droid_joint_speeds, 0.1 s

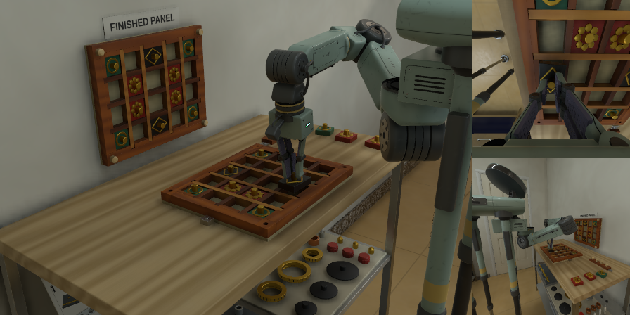R joints 55 109 -66 144 -60 96 3, 461 70 79, 0 -15 -99, 100 -1 0, 12. Torso joints 618. Base. Camera -95 995 548, 57 -73 -38, -79 -61 -3

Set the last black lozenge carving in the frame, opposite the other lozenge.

[0.00, -0.01, -0.02, 0.01, -0.02, -0.01, -0.03, 1.00, 0.001, 0.000, 0.000, 0.00]
